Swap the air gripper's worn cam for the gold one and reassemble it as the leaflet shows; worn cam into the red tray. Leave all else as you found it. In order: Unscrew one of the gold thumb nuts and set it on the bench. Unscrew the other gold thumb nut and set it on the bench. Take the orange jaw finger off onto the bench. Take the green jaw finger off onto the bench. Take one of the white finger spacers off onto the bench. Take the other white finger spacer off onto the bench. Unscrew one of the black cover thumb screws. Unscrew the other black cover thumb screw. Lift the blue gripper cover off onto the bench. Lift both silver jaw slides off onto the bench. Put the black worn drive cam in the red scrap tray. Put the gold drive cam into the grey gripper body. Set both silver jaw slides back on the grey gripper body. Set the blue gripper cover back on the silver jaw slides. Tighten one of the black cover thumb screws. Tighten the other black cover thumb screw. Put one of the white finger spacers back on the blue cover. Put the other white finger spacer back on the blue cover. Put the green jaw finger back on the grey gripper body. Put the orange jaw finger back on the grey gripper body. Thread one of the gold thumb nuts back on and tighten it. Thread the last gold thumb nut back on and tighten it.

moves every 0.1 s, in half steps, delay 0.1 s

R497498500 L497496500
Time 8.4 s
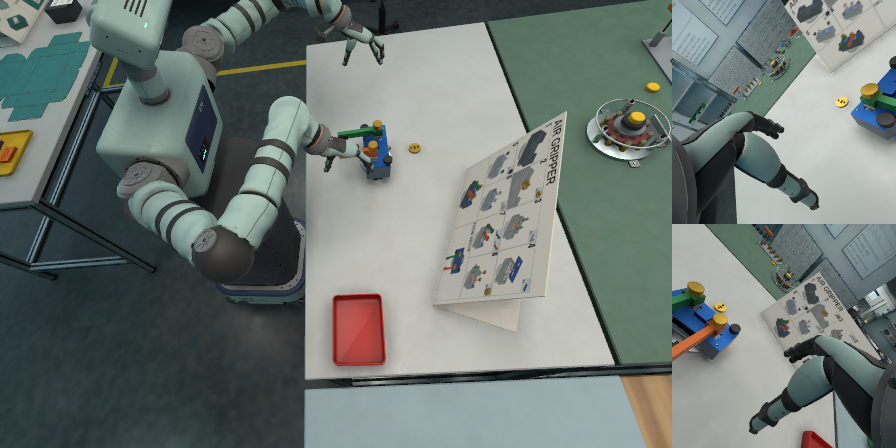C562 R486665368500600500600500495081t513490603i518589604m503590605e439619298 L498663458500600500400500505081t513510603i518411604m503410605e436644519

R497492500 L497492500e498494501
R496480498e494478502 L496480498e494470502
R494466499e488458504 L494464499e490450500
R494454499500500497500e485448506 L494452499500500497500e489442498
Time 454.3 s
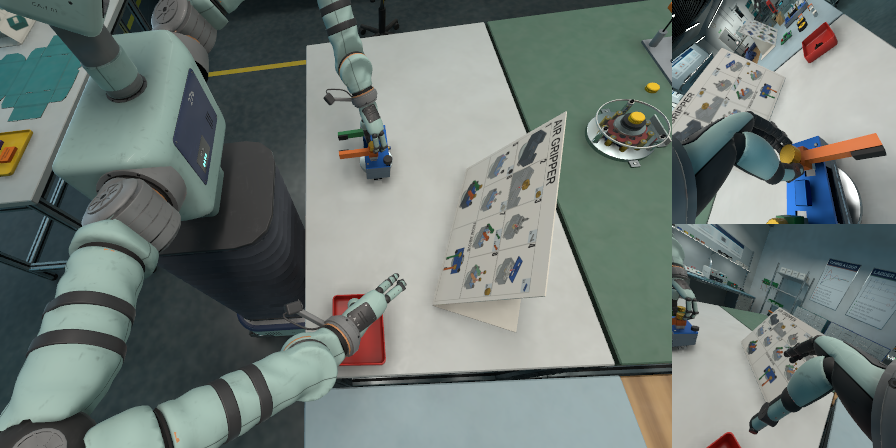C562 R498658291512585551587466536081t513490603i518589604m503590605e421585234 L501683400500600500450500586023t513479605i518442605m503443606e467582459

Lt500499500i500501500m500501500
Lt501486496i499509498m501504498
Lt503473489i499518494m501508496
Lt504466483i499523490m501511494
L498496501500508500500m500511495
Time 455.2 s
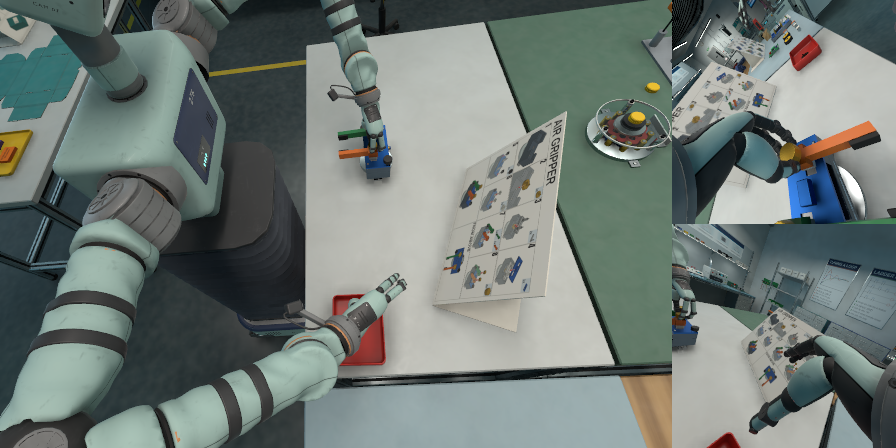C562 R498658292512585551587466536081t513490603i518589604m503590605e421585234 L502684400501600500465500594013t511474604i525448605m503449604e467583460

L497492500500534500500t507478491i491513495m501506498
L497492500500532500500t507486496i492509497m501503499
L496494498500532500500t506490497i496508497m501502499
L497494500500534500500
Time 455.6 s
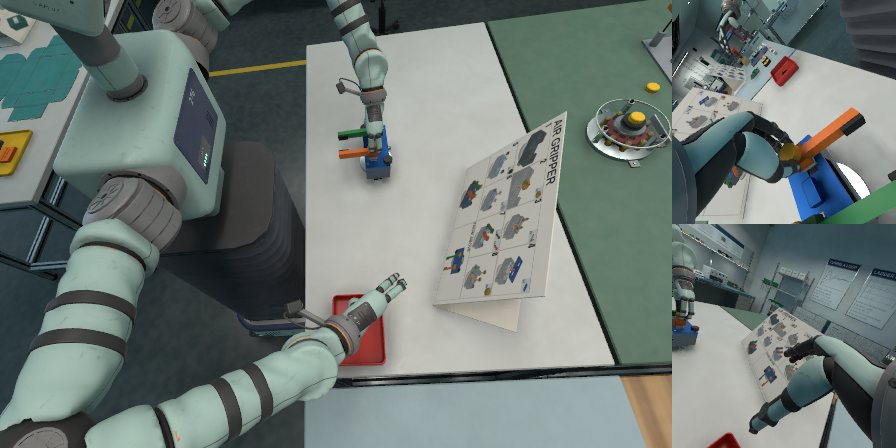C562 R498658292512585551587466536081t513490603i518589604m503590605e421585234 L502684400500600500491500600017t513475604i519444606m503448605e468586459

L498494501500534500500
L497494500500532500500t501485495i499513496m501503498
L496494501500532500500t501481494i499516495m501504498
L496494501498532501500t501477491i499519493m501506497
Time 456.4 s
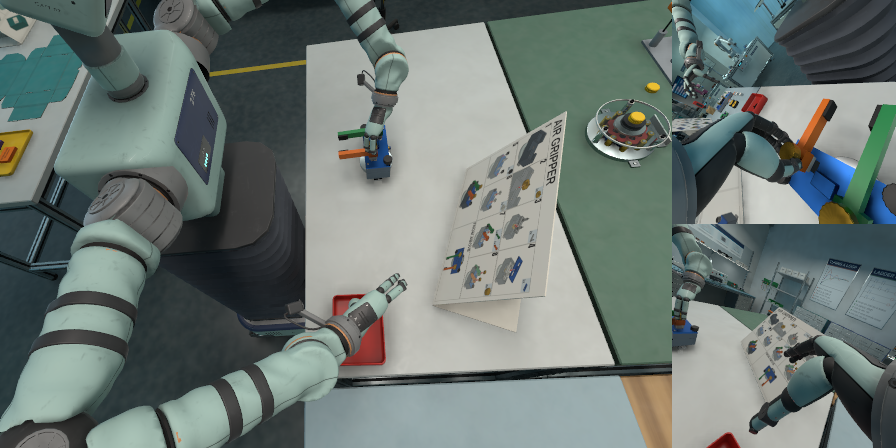C562 R498658291512585551587466536081t513490603i518589604m503590605e421585234 L502684400500600500537500593015t515474604i519444605m503448605e472590455

Lt502475489i499521492m501507497
Lt502474489
L494492502500508500500t503471486i496523490m501509496
L497492502500524500500t504470485m501509496
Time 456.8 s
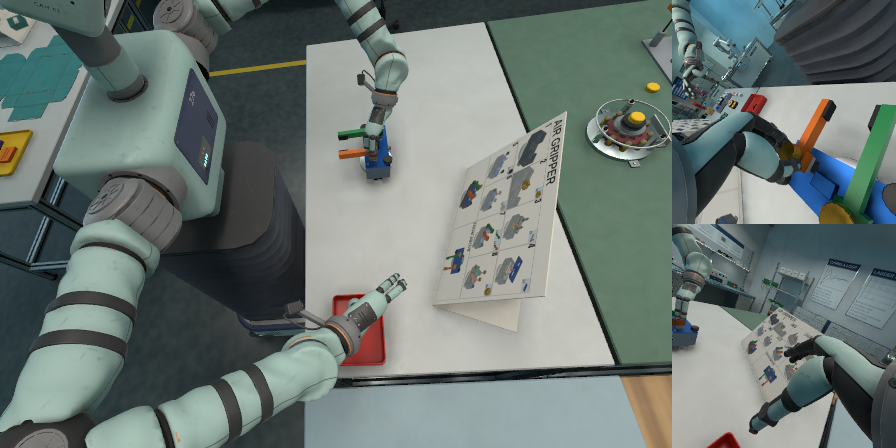C562 R498658291512585551587466536081t513490603i518589604m503590605e421585234 L502684400500600500538500593015t514474604i516444605m503448605e472590454

L498492501500534500500
L497490502499536498500t502470486
L497490502499536498500
L497490502500534500500
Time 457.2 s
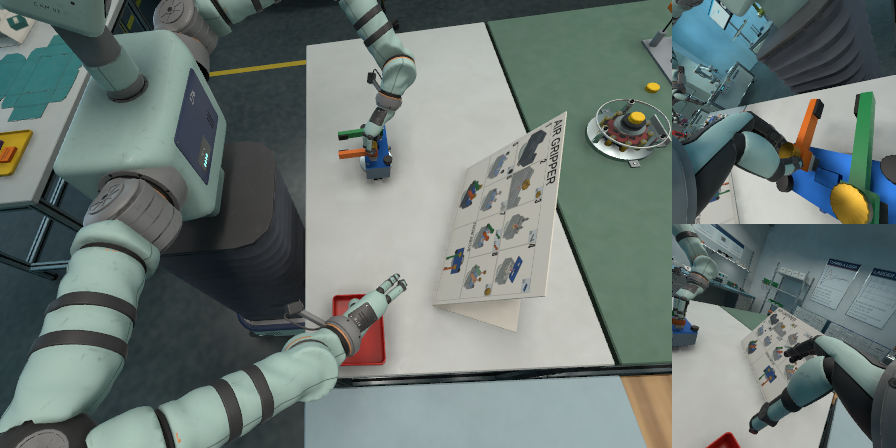C562 R498658291512585551587466536081t513490603i518589604m503590605e421585234 L502684400500600500560500580015t517474604i514444605m503449605e474592451

L495490503500526500500t498471485
L494490502500512500500
hold
L497490502
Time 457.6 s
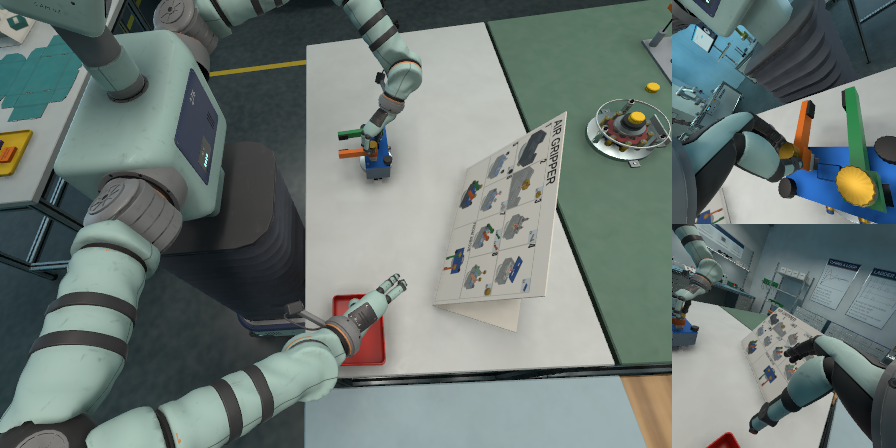C562 R498658291512585551587466536081t513490603i518589604m503590605e421585234 L502684400500600500572500570015t516474604i514444605m503449605e475593447

Lt498471486
L497490502500508500500
L497490502500524500500e506500474
L497490502500534500500t497471486i503524490
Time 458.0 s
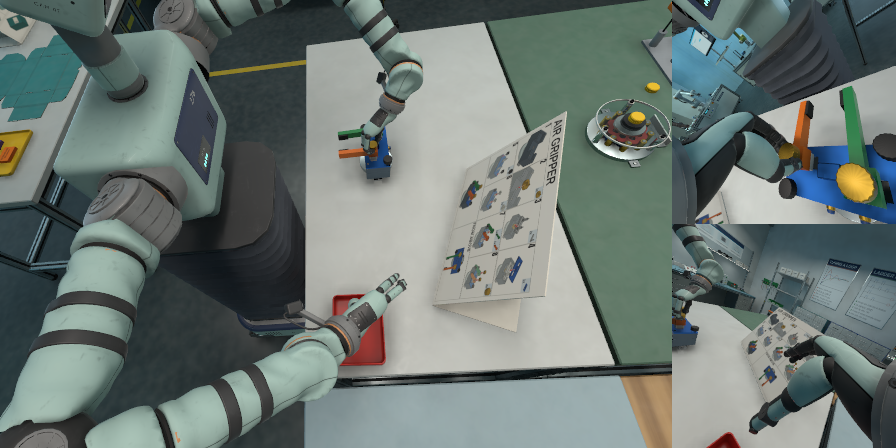C562 R498658291512585551587466536081t513490603i518589604m503590605e421585234 L502684400500600500575500566015t515474604i514444605m503449605e476594446

L497490502500536497500
L495490503500536497500
L497492502500536500500i498522491
L497492502500526500500
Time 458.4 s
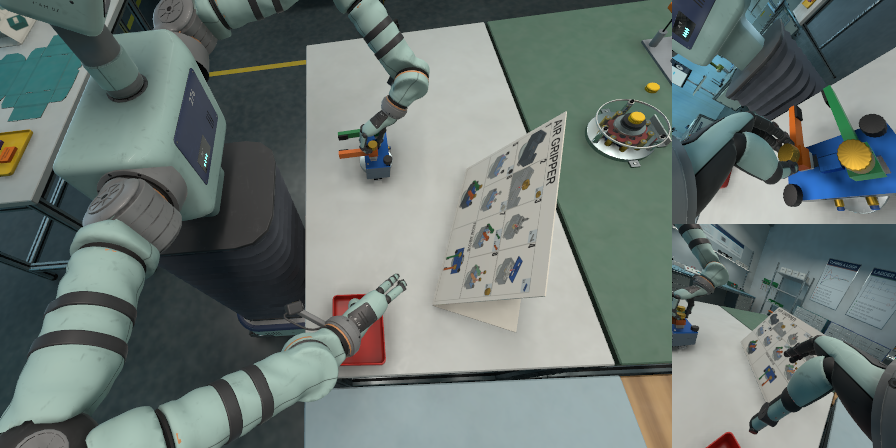C562 R498658291512585551587466536081t513490603i518589604m503590605e421585234 L502684400500600500590500543015t508474604i520446605m504446605e478594440

L497490502502512499500t506471487i496519492m500512495
hold
Lt509471487
hold
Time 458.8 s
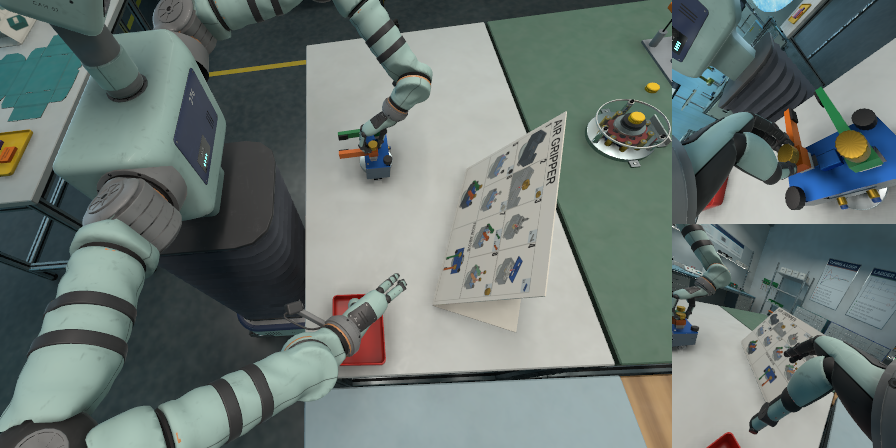C562 R498658291512585551587466536081t513490603i518589604m503590605e421585234 L502684400500600500594500534015t507474604i519447605m503446605e478595437

Lt504484495i499510497m500506498
Lt499500500i501500500m500499500
Lt498500500i501500500
Lt499500500i500499500m501498500
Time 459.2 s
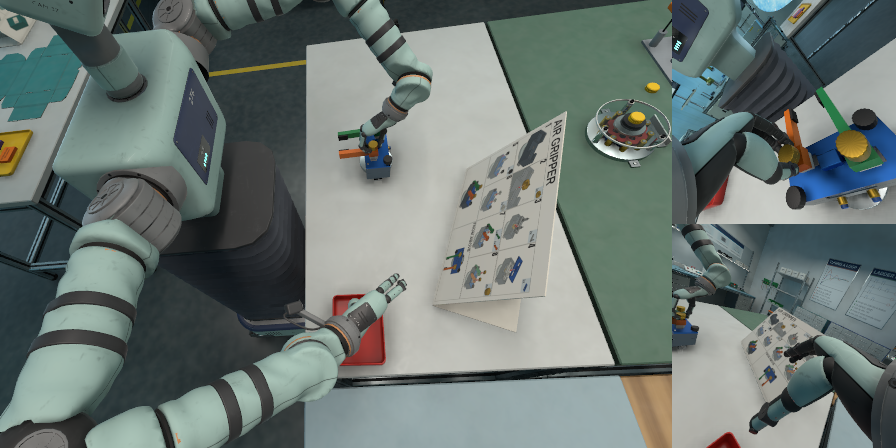C562 R498658291512585551587466536081t513490603i518589604m503590605e421585234 L502684400500600500594500534018t508476604i519445606m503446606e478595437

Lt499501499i500499499m500498499
Lt500501499i500498499m500497499
Lt502507500i499493500m500493500
Lt504507500i499492500m500495500
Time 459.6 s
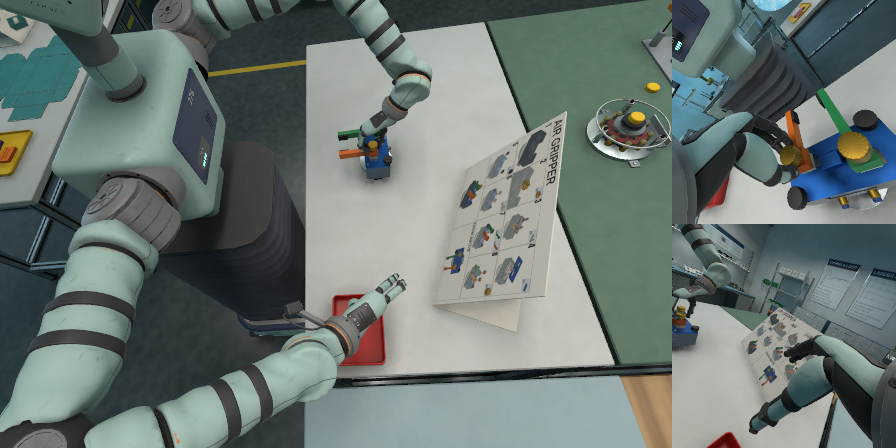C562 R497658291512585551587466536081t513490603i518589604m503590605e421585234 L502683400500600500594500535023t507478604i519442605m503442605e478594437

Lt504504500i499496500
Lt503501500i499501500
L498498501500480500500
L496498501500442500500i500501500
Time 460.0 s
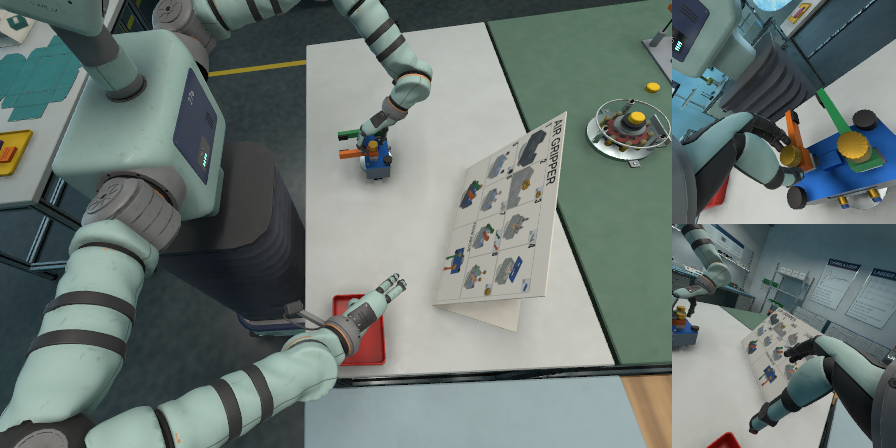C562 R498658291512585551587466536081t513490603i518589604m503590605e421585234 L502683400500600501593500537033t512483604i518438605m503438605e478594437

L497498502499418498500
L497496502497410500500e476484563
L497496502497408500500
L497496502500408500500t501500500
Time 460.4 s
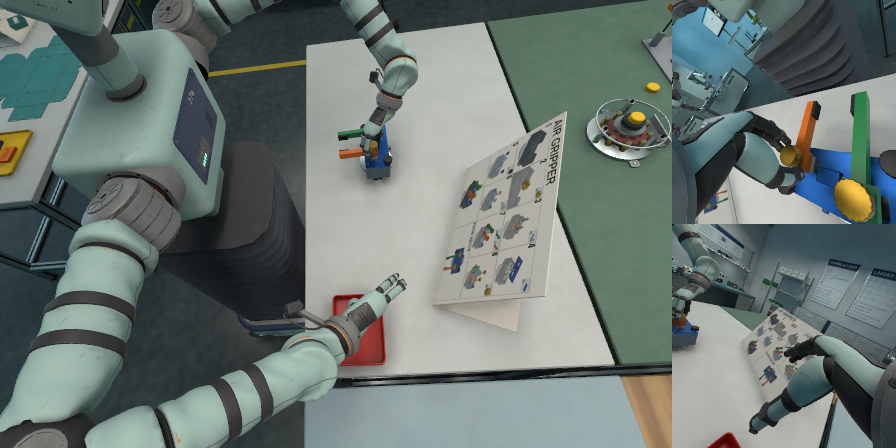C562 R498658292512585551587466536081t513490603i518589604m503590605e421585234 L502683400500600500555499584033t512483604i518438605m503438605e475592449

L497496502498410501500
L497496500497410500500
L497498500499410498500
L498498501500410500500
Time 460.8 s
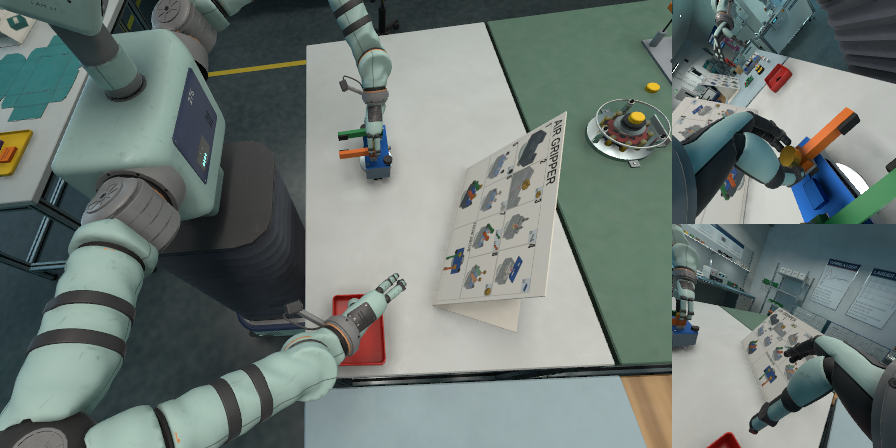C562 R498658291512585551587466536081t513490603i518589604m503590605e421585234 L501683400500600500488500599033t513483604i518438605m503438605e469586459

L500496503500432500500
L500496503500468497500
hold
hold
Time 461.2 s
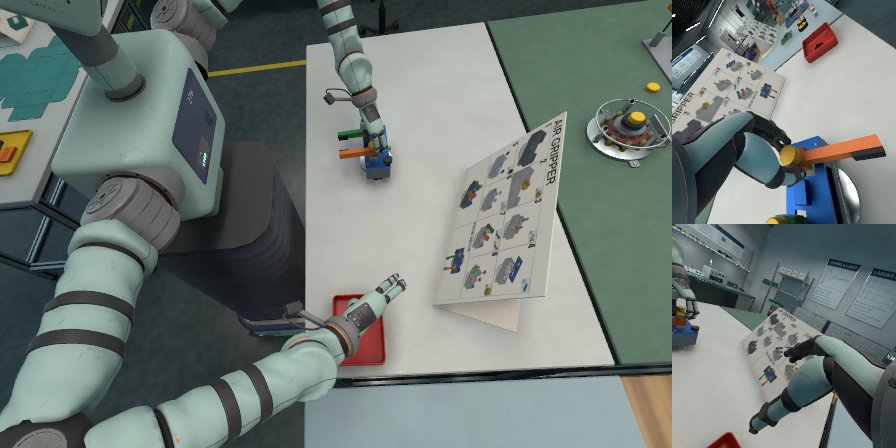C562 R497658291512585551587466536081t513490603i518589604m503590605e421585234 L501683400500600500449500586033t513484604i518438605m503438605e467582459

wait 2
L497498500t500495500i500505500m500505500
L498498497t500490500i500510500m500510500
Lt500492499i500504499m500502499
Lt500502500i500501500m500501500
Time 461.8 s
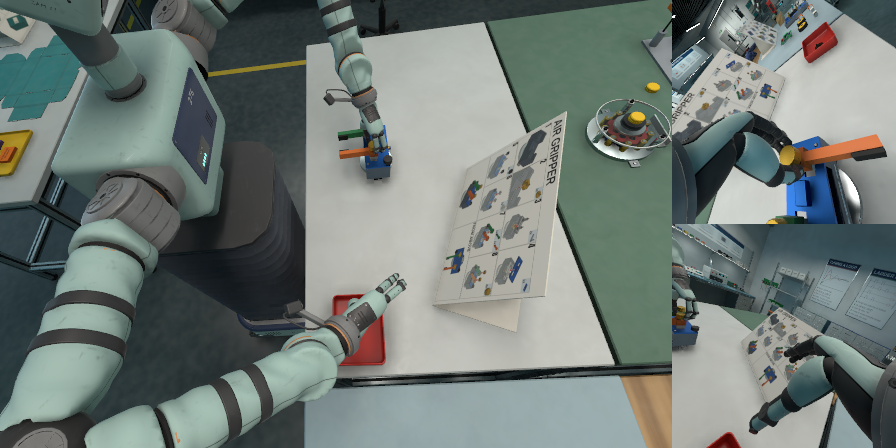C562 R498658291512585551587466536081t513490603i518589604m503590605e421585234 L501684400500600500450500586024t513479604i518443605m503443605e467582459

Lt501494499i499504499m500502500
L498496501498502501500t502481494i499514496m501508498
L497496502500514500500t503470488i499520493m501511496
L498498504500528500500
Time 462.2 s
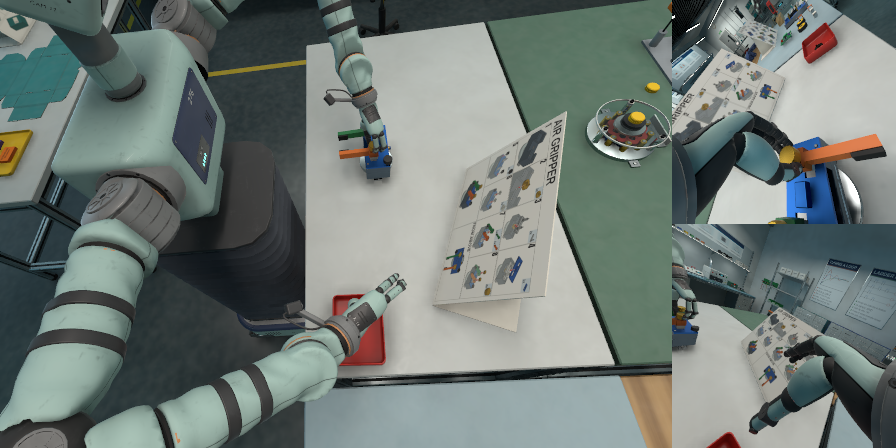C562 R498658291512585551587466536081t513490603i518589604m503590605e421585234 L502683400500600500450500587019t513477604i518445605m503446605e467582459

L500496503500532500500t503471488i499520492m500510496
L498496501500534500500
L497498500500534500500t503471487
L498496501500532500500t503470486i499520491m501510496
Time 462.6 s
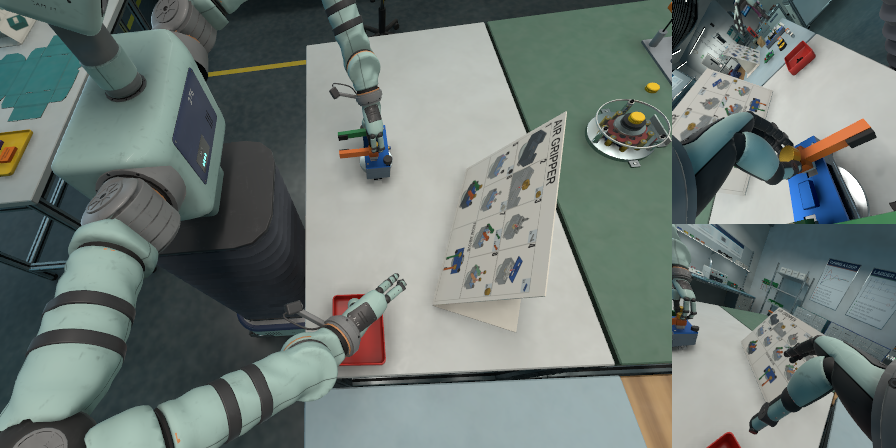C562 R498658291512585551587466536081t513490603i518589604m503590605e421585234 L502683400500600500472500596017t513476604i518446605m503446605e468584459

L498496501500532500500t503469486i498521491
L498498501500534500500
L498496501500534500500t503468485
L498496501500532500500i504523491
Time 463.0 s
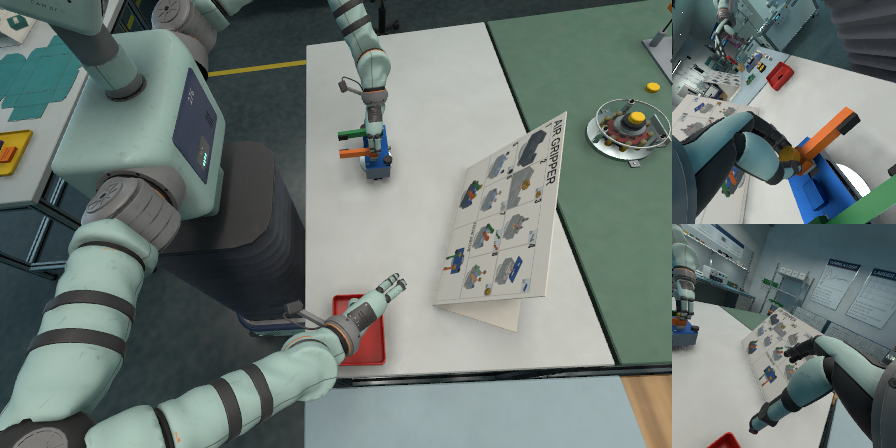C562 R498658291512585551587466536081t513490603i518589604m503590605e421585234 L501683400500600500498500600018t514476604i513446605m503447605e469586458

L500498503500532500500
L500498503500534500500
L498496501499534498500t499469485i504524490
L498498501499530498500
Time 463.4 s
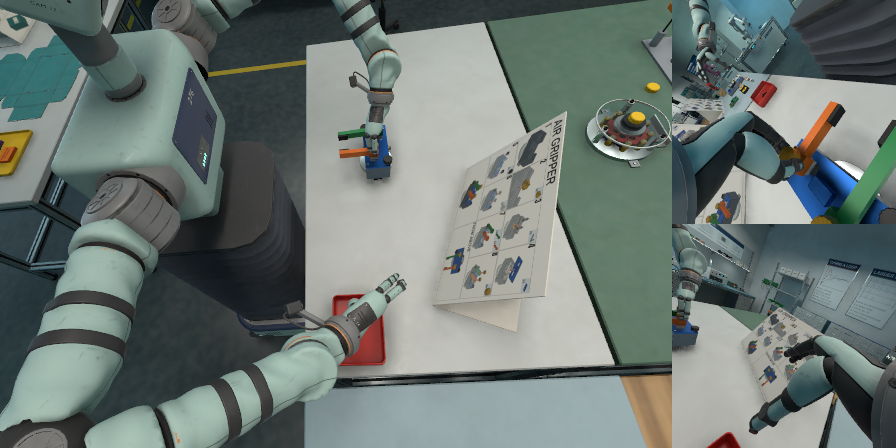C562 R498658291512585551587466536081t513490603i518589604m503590605e421585234 L502683400500600500523500597017t517476604i513446605m503447605e471589456

L498498501500518500500t497469486i503523490
Lt496470486i500522491
Lt496471487i500521491m501509496
hold
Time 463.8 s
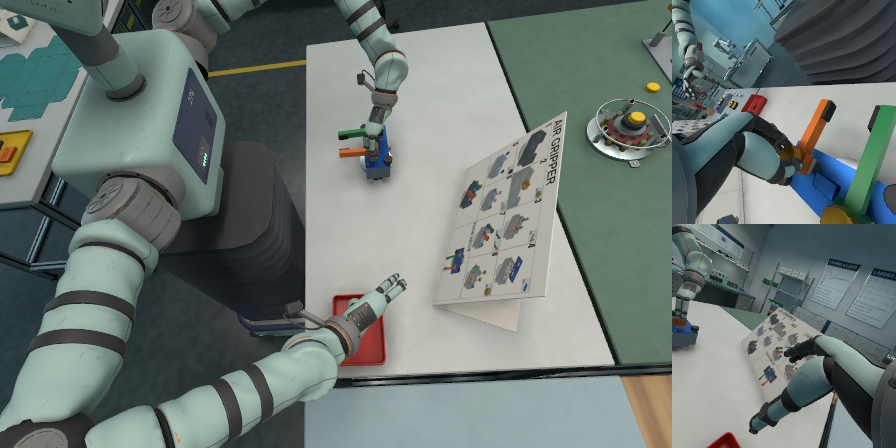C562 R498658291512585551587466536081t513490603i518589604m503590605e421585234 L502684400500600500537500593017t516476604i516446605m503447605e472590454

L498496501500502500500
L498496501500514500500t497471487i496517493m501510496
L498496501500526500500i495514494m501512495
L500496500500532500500
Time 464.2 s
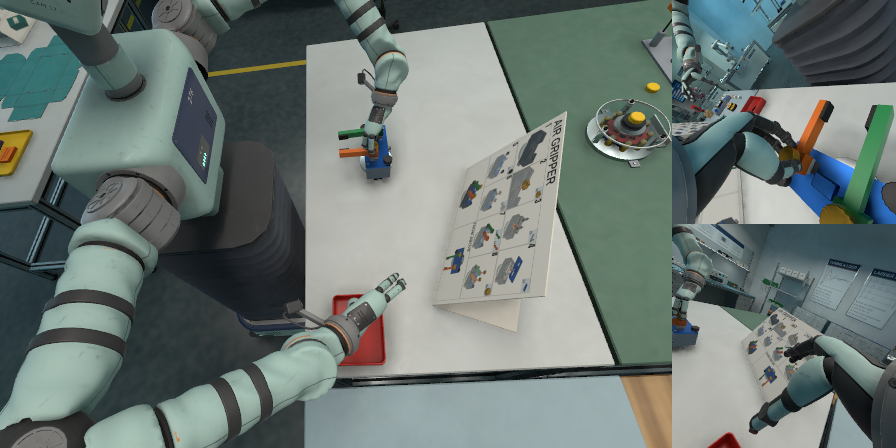C562 R497658292512585551587466536081t513490603i518589604m503590605e421585234 L501683400500600500541500591015t514475604i522449604m503445605e472591454

L499498498500530500500i497517493
L499496498500518500500
hold
hold
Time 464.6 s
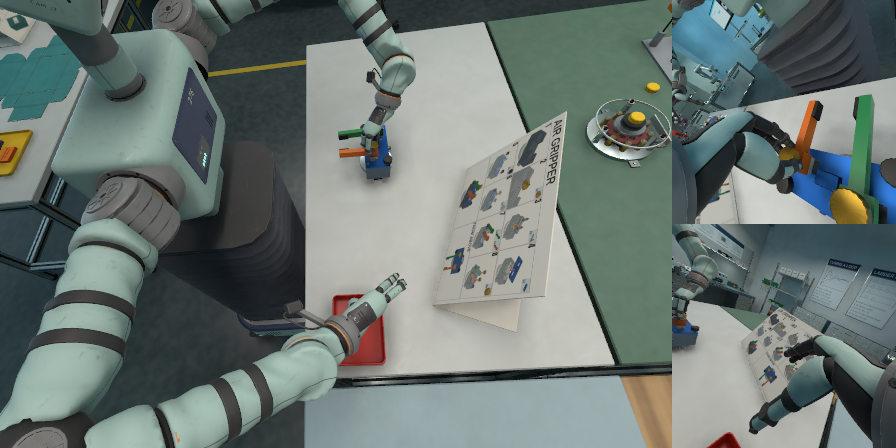C562 R498658292512585551587466536081t513490603i518589604m503590605e421585234 L501683400500600500557500582016t515475604i520448605m503446605e474592450

L500496500500516497500
L500496500500530497500
L499496498500532500500
L499498498500530500500
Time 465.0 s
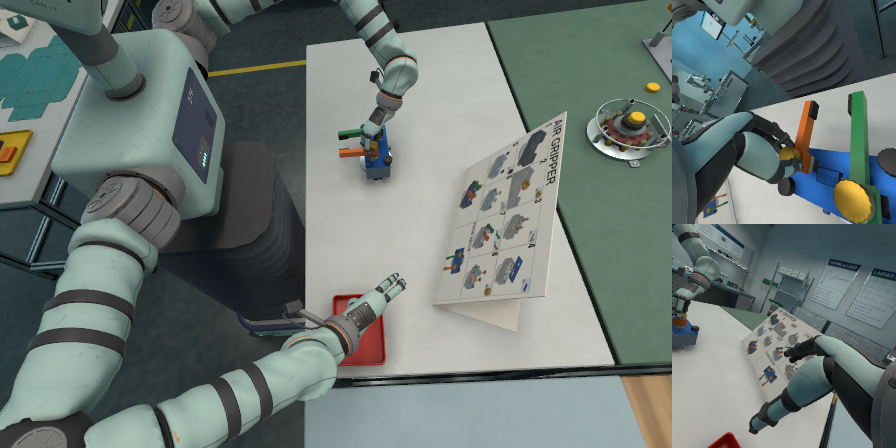C562 R497658292512585551587466536081t513490603i518589604m503590605e421585234 L501683400500600500566500575015t516475604i520448605m503446605e475593448

L500498500500520500500t494471486
hold
hold
L498496501500516500500
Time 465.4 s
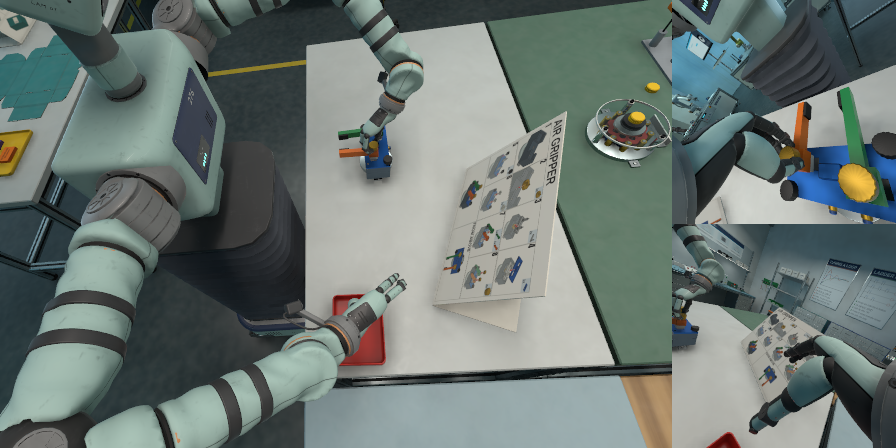C562 R498658291512585551587466536081t513490603i518589604m503590605e421585234 L502684400500600500576500565015t518475604i520448605m503447605e476594445

L498496501500530500500t492472487i497518492
L499498498502532499500
L499496498500530497500
L497496500499520498500t490472487
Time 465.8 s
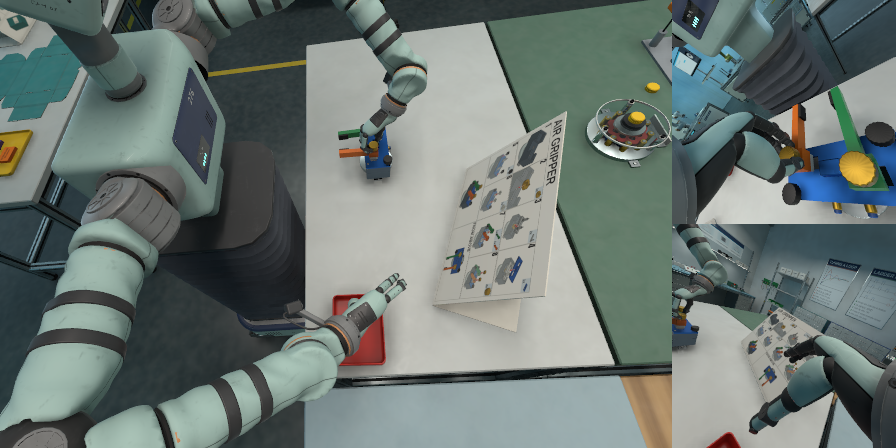C562 R498658291512585551587466536081t513490603i518589604m503590605e421585234 L502684400500600500585500552015t518475604i520448605m503447604e477594442

L498496501500508500500
hold
hold
Lt493477491i498514495m501508497
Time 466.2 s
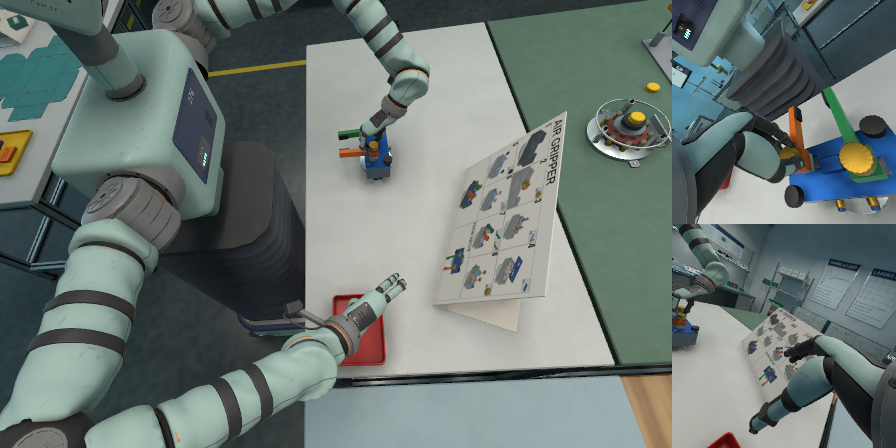C562 R498658291512585551587466536081t513490603i518589604m503590605e421585234 L502683400500600500589500545015t518475604i519448605m503447604e478595440

Lt496492498i499505499m501503499
Lt500501500i500499500m500499500
Lt499501500i500499500m500499500
L498498501t499502500i500499500m500498500
Lt498502500i500498500m500498500
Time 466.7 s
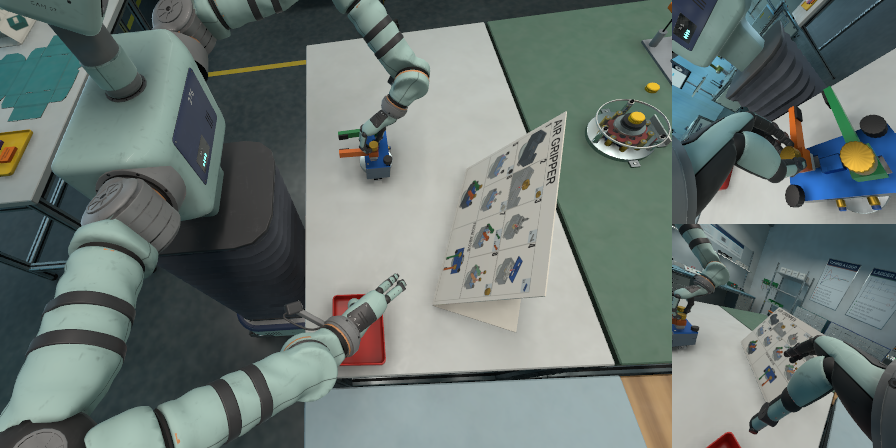C562 R498658291512585551587466536081t513490603i518589604m503590605e421585234 L502683400500600500589500545019t520477604i519445605m503446605e478594440

Lt497505500i500495500m500494500
Lt495507500i499493499m500493500
Lt495505500m501495500
Lt496502500i499498500
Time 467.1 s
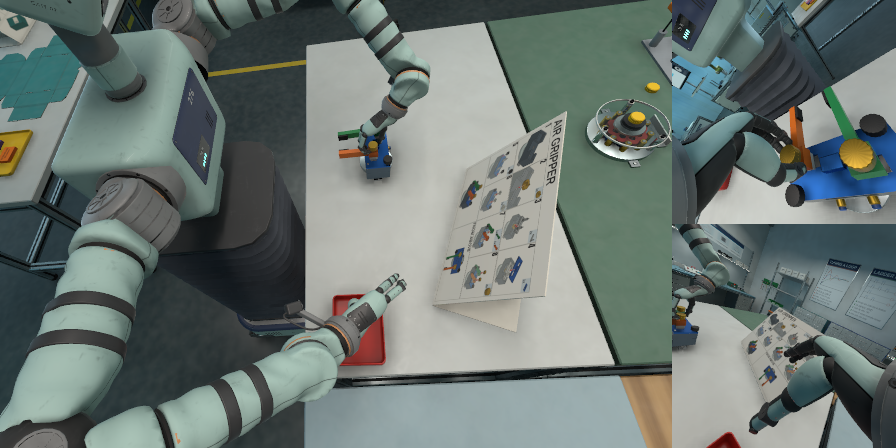C562 R498658291512585551587466536081t513490603i518589604m503590605e421585234 L502683400500600500590500544031t516482604i519439605m503439605e478595440

L497498502500494500500
L497498502500456500500
L497496502500414500500
L497496502499396498500e469476571
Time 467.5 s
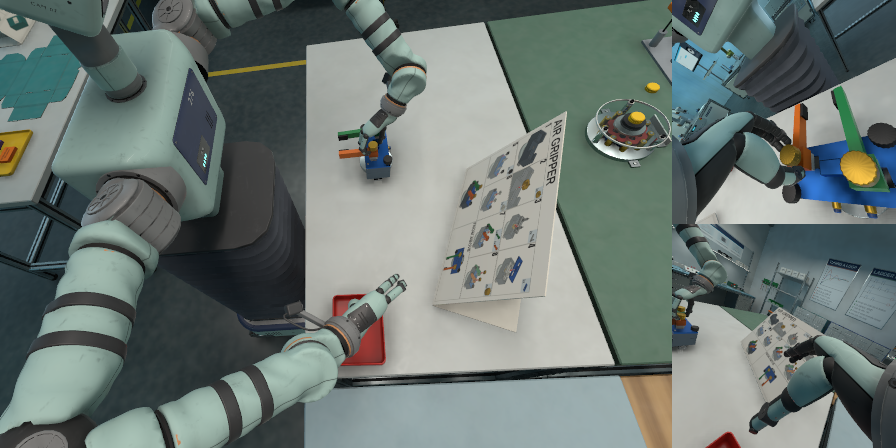C562 R498658291512585551587466536081t513490603i518589604m503590605e421585234 L502684400500600501577499564033t513483604i518438605m503438605e477594443

L497496502499394498500
L497496502498394501500
L497496500498392501500
L497496500499392498500
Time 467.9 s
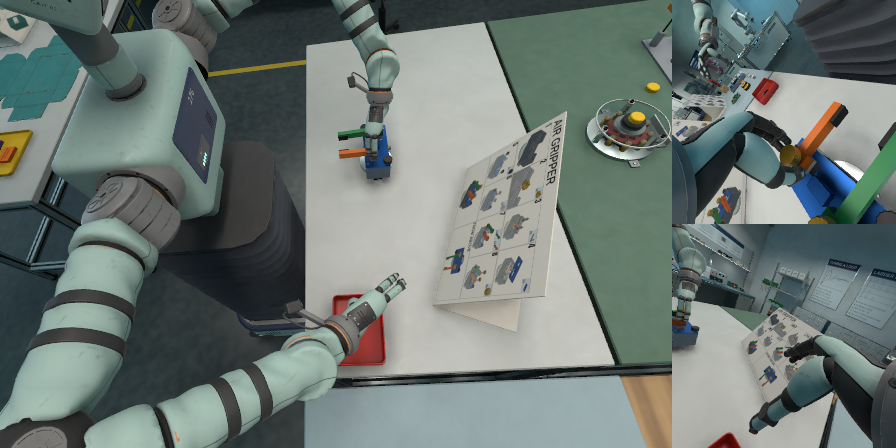C562 R497658292512585551587466536081t513490603i518589604m503590605e421585234 L501684400500600501506499600033t513483604i518438605m503438605e470588457

L498498501499400498500
L498498504500440500500
L498498504500480500500
hold
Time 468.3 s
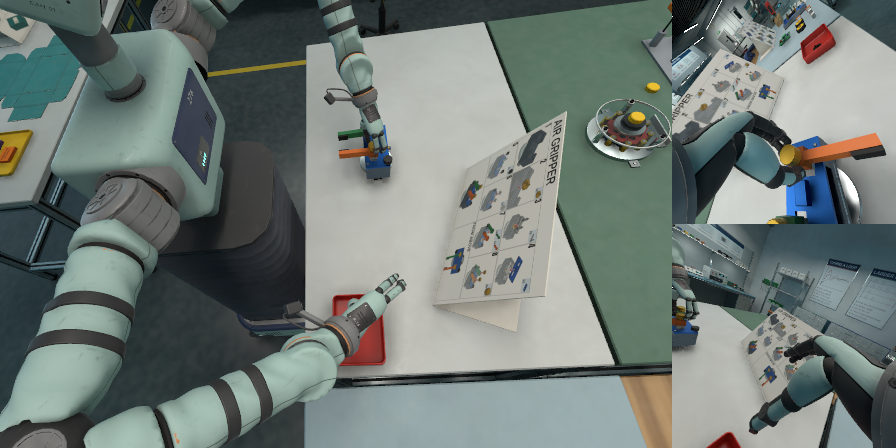C562 R497658291512585551587466536081t513490603i518589604m503590605e421585234 L501683400500600500450499587033t513483604i518438605m503438605e467582459

hold
Lt499497500i500503500m500502500
Lt499492500i500505500m500508500
Lt500495500m500510500
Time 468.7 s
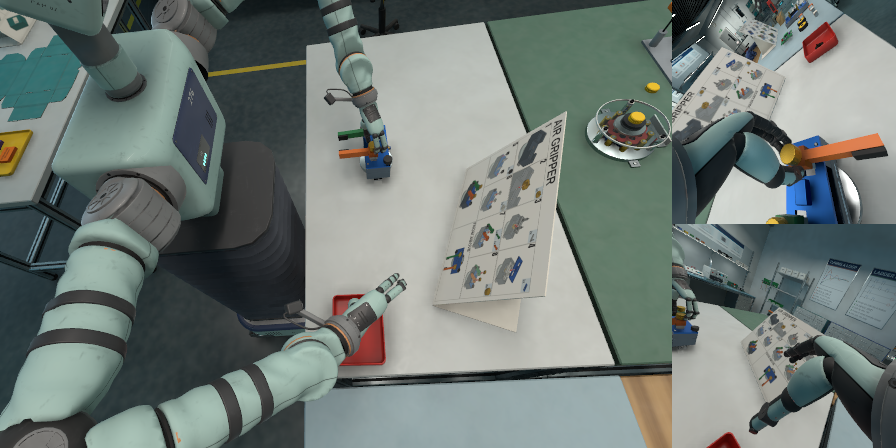C562 R498658291512585551587466536081t513490603i518589604m503590605e421585234 L502684400500600500449500586030t513482604i518440605m504439605e467582459

Lt500496500i500505500m500504500
Lt500501500i499501500m500501500
Lt501488497i499508498m500503499
Lt503475491i499515495m500507497
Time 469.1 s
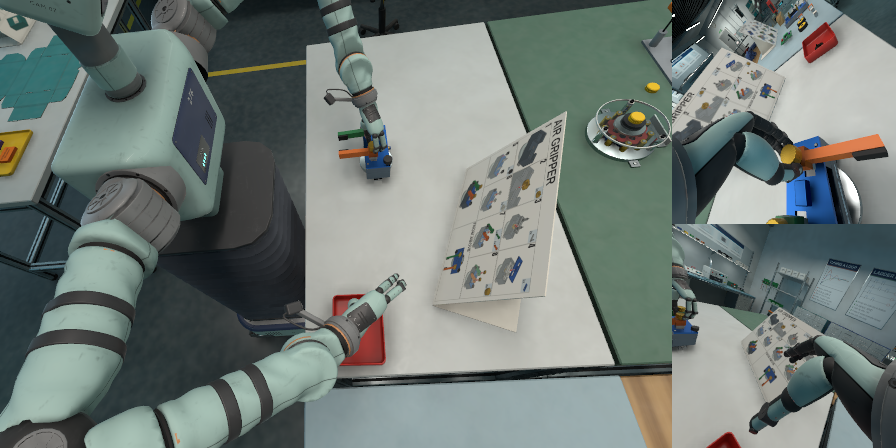C562 R498658291512585551587466536081t513490603i518589604m503590605e421585234 L502683400500600500450500586022t513479604i518443606m503445605e467582459

Li499515495m500507497
L497496500499504498500t502477492i499517495m500509497
L497496500499516498500i499517494
L497496500500526500500m501508497
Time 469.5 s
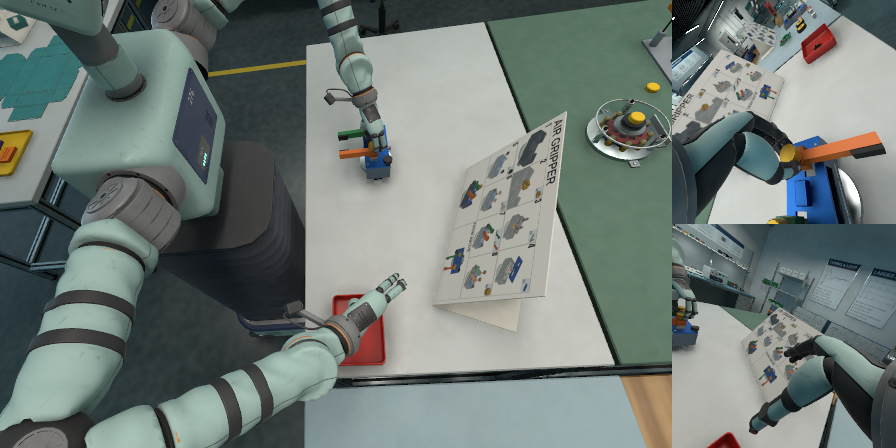C562 R498658291512585551587466536081t513490603i518589604m503590605e421585234 L501684400500600500452500588018t513476604i517444605m503447605e467582459

L498496501500532500500t502476491
L498496501500534500500
L498496501500534500500t499473489i500518493
L497496500500534500500t498470487i500520492m501508497
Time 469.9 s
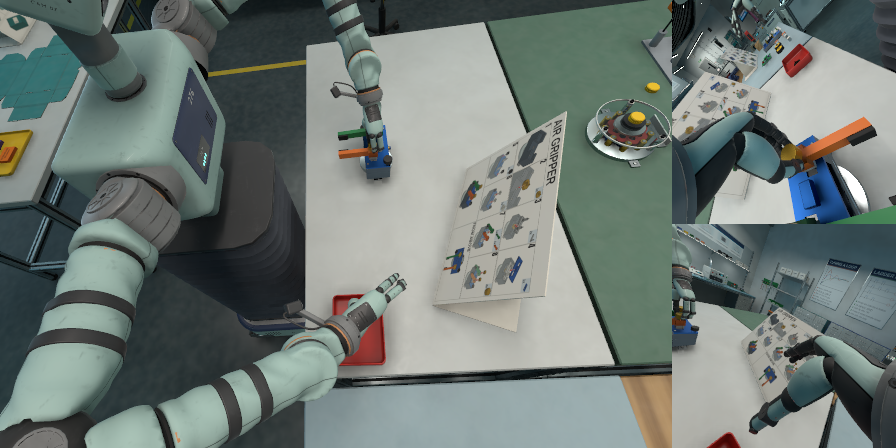C562 R498658291512585551587466536081t513490603i518589604m503590605e421585234 L502683400500600500475500597017t517476604i517444605m503449604e467584460

L497496500500534500500t498467484i500523490m501508496
L494496499500534500500
L493496500500534500500t497469485i497523491m500506497
L494494499500534500500t496471486i492519492
